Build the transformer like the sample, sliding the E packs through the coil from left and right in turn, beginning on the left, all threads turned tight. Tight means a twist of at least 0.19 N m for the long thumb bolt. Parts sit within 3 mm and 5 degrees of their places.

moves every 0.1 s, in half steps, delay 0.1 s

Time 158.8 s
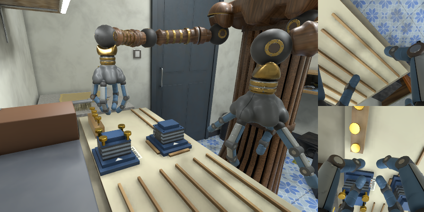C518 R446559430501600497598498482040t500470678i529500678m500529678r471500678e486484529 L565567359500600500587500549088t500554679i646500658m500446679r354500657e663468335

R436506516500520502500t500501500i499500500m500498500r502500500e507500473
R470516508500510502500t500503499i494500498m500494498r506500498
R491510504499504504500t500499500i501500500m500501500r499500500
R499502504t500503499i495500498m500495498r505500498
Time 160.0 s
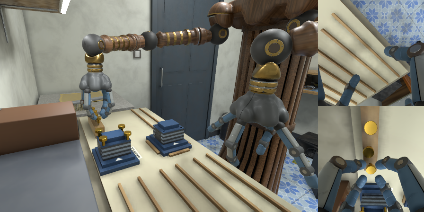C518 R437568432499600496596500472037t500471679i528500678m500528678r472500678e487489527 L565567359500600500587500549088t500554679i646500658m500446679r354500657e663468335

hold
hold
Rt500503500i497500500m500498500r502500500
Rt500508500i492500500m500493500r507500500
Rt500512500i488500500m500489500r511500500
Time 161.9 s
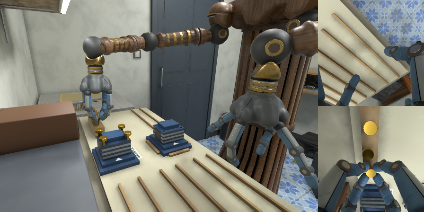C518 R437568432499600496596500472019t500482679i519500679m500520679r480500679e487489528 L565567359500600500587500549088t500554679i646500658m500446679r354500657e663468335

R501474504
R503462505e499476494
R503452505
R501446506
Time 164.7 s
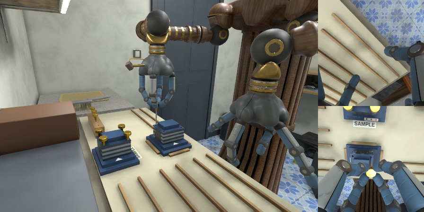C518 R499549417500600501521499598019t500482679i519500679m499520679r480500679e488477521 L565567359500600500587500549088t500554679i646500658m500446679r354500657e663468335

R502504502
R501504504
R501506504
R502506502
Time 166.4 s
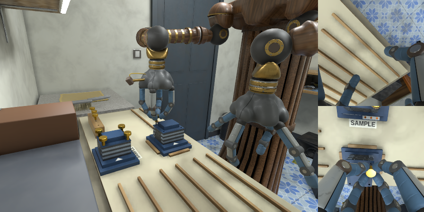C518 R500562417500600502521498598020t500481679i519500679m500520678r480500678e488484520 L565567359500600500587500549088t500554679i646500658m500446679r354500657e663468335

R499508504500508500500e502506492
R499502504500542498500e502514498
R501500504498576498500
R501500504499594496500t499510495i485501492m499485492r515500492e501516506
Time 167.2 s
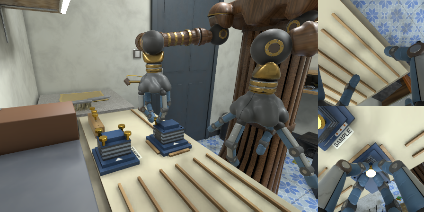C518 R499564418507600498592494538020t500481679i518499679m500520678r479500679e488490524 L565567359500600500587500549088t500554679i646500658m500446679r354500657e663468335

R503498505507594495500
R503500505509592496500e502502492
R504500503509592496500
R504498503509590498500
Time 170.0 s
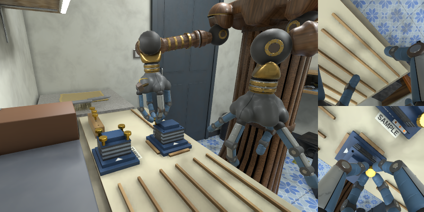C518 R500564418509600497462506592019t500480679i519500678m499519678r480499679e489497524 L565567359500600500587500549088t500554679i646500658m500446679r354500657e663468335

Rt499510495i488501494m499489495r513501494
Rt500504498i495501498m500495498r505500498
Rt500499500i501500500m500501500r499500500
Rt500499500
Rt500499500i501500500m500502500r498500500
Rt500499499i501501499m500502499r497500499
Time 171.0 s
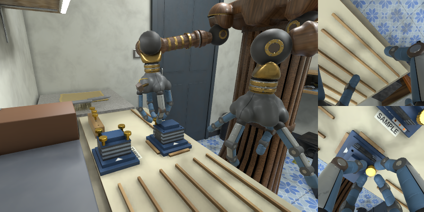C518 R500564418509600498461506592036t500471679i528500678m500527679r473499679e489497525 L565567359500600500587500549088t500554679i646500658m500446679r354500657e663468335

hold
R500486502t500501500
R497470504498496500500i499500500m500501500
R473460511498472502500
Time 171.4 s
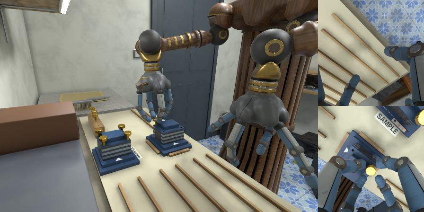C518 R499561418509600497460506591038t500471679i529500679m500528679r472499679e489496525 L565567359500600500587500549088t500554679i646500658m500446679r354500657e663468336

R445460522495444503500e492468511
R430472527495430503500e491468513
R428488527495426503500e494480509
R428496527495424503500e497492507
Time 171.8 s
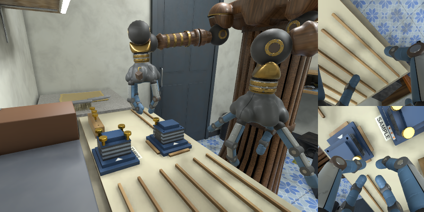C518 R485555423508600498422508561038t500471679i529500679m500529679r472499679e487490528 L565567359500600500587500549088t500554679i646500658m500446679r354500657e663468335

R428498527497424504500e498490508
R430498527497424504500e498486500
R430498527497426504500e498488498
R430498527497426504500e500494500
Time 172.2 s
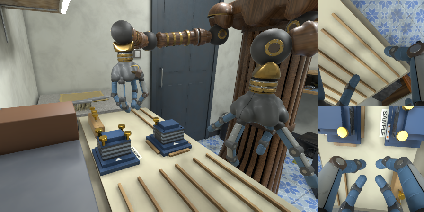C518 R469555428507600500401507508038t500471679i529500679m500529679r472499679e486488531 L565567359500600500587500549088t500554679i646500658m500446679r354500657e663468336

R430498527497426504500e500492498
R430498527498428502500e502492492
R430498525498428502500e502490488
R432498526498428502500e503490486
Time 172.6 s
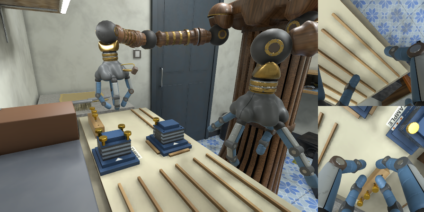C518 R453555433506600502411506454038t500471679i529500679m500529679r472499679e486485531 L565567359500600500587500549088t500554679i646500658m500446679r354500657e663468335

R432498526498428502500e503490482
R430498527497426504500e502492478
R432504526499428504500e505494473
R434512526500430502500
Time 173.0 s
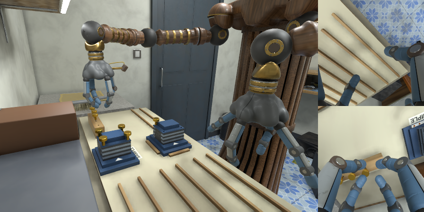C518 R435556439504600503455505411038t500471679i529500679m500529679r472499679e486483528 L565567359500600500587500549088t500554679i646500658m500446679r354500657e663468336

R452520519500446502500
R476530510500474502500
R495526503500492502500
hold
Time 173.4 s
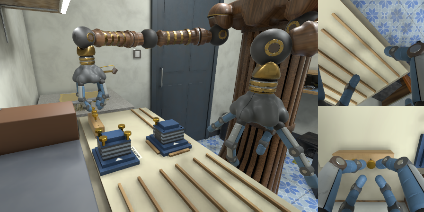C518 R430561441504600504472505404038t500471679i529500679m500529679r472499679e487486525 L565567359500600500587500549088t500554679i646500658m500446679r354500657e664468336

hold
hold
hold
R504514503500500502500
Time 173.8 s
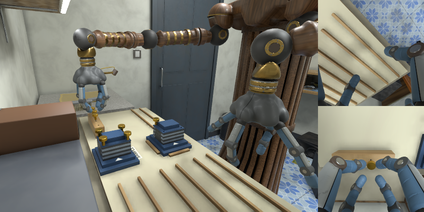C518 R430562441503600504472504404038t500471679i529500679m500529679r472499679e487486525 L565567359500600500587500549088t500554679i646500658m500446679r354500657e664468336

R504530503
R504536503500500502500
R504528503
R503514505
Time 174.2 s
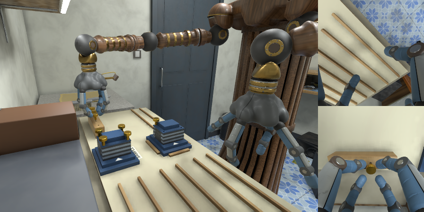C518 R430568441502600504472504404038t500471679i529500679m500529679r472499679e487490526 L565567359500600500587500549088t500554679i646500658m500446679r354500657e663468336

hold
hold
Rt500503500i497500500m500497500r503501500
Rt500508500i491500500m500491500r509501500
Rt500512500i487500500m500488500r512500500
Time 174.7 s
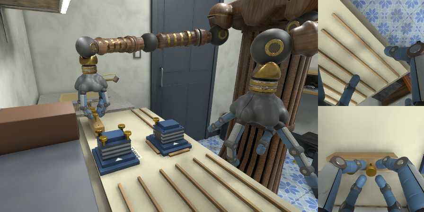C518 R430569441501600504472504404035t500473679i527500679m500527679r473500679e487490526 L565567359500600500587500549088t500554679i646500658m500446679r354500657e664468336

Rt500512500i488500500m500488500r512500500
Rt500503498i494500497m501494497r505500497
Rt500506495i488500492m501488492r511500492
Rt500511492i482500488m501482488r517500488
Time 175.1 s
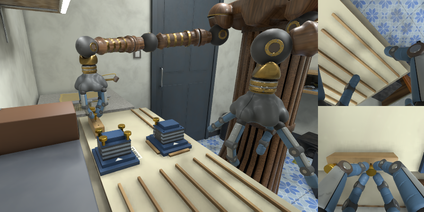C518 R430569441501600504472504404021t500480680i521500680m500520680r480500680e487490526 L565567359500600500587500549088t500554679i646500658m500446679r354500657e663468336

Rm500483490
R502498502m500484491r516500491
hold
Rt500507496i488501493m500489494r510500495
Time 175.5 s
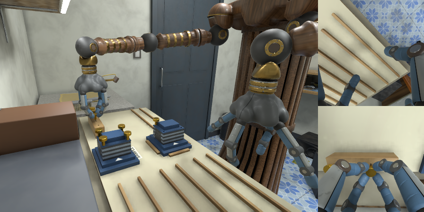C518 R430569441502600504472504404019t500480678i520499679m500519679r481500678e487490526 L565567359500600500587500549088t500554679i646500658m500446679r354500657e664468336

hold
hold
R502494502m501489494
R502490502
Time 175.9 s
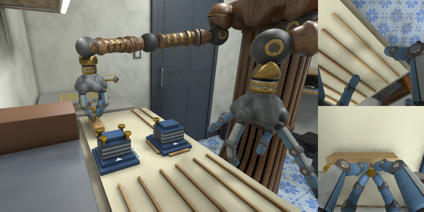C518 R430569441501600504472504404020t500480678i520500679m499520679r480500678e487490526 L565567359500600500587500549088t500554679i646500658m500446679r354500657e664468336

R502482502e503488493
R501474504e502484492
R502462502m501488493r511500494e502480490
R502452502i488500494m501489494
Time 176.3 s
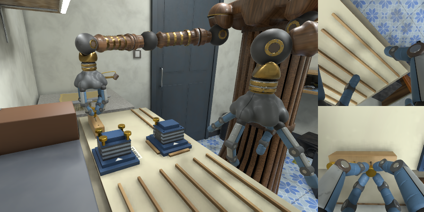C518 R430564441501600504472504404020t500480678i520500679m500520678r481500678e487487526 L565567359500600500587500549088t500554679i646500658m500446679r354500657e664468336

R502448502i487500493m500488493
R502450502500498500500t500509495i486500492m500486492r513500493
R510456502500492500500t500510495i484500491m500485492r515500492
R526466501498480500500t500510494i483500490m501484491
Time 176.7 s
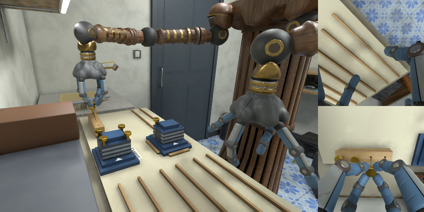C518 R431553440501600504475504403020t500480678i520499678m499520678r481500678e486482527 L565567359500600500587500549088t500554679i646500658m500446679r354500657e663468336

R562474498498452498500e495490526
R596478496498426498500r515499491e492494533
R618478492498410498500e494498533
R626478492499404496500e495496524
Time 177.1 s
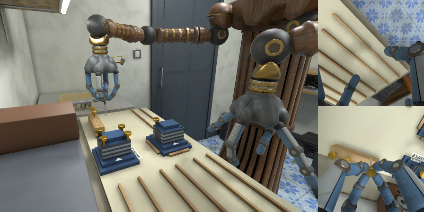C518 R449548439500600503525502403020t500480678i520499678m500519678r481500678e484480536 L565567359500600500587500549088t500554679i646500658m500446679r354500657e664468336

R628478492499402496500e497496514
R626478492499402496500e499496506
R622480489499402496500e500494498
R618484488499402496500e501498482
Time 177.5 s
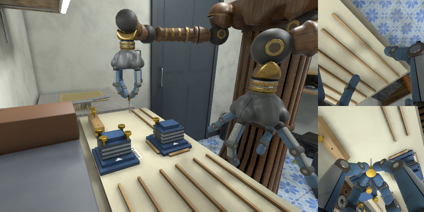C518 R480544436499600502589501454020t500480678i520499678m500519678r481500678e484478540 L565567359500600500587500549088t500554679i646500658m500446679r354500657e663468335

R610482480501400496500e503496472
R601486475501400496500e508498461
R588490468499400496500e507500454
R578496464499402496500e509506451 Le492504498
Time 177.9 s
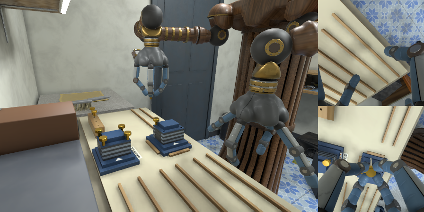C518 R498541431500600501598500519020t500480678i520499678m500519678r481500678e485477533 L565567359500600500587500549088t500554679i646500658m500446679r354500657e663468336

R570498463498402498500e510504447
R567498460498402498500e515500444
R565498458498402498500e515504444
R565498458498402500500e519504445
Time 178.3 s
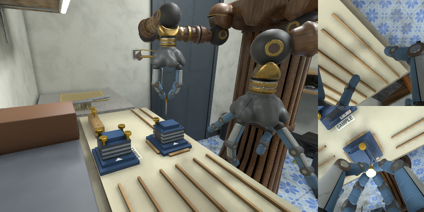C518 R513541421500600501558499581020t500480678i520499678m500519678r481500678e488477522 L565567359500600500587500549088t500554679i646500658m500446679r354500657e663468335

R562508461498406500500e519512445
R555516466498414500500e517514454
R536530481498446500500e512518470
R513532494498478500500
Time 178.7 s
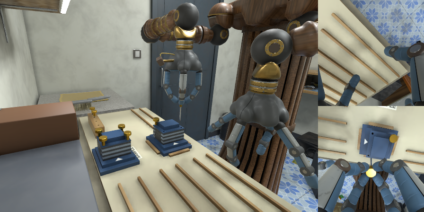C518 R525545414500600501502499600020t500480678i520499678m500519678r481500678e491479512 L565567359500600500587500549088t500554679i646500658m500446679r354500657e663468335

R502520502
R501504504
hold
hold
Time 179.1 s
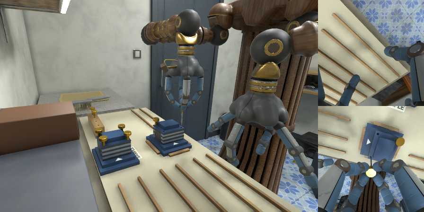C518 R525548414500600500500500600020t500480678i520499678m500519678r481500678e491481512 L565567359500600500587500549088t500554679i646500658m500446679r354500657e663468335

R502502500498500502500t500507496i489501494m501490495r509500495
R502504500
R502504502498500502500
R501504504
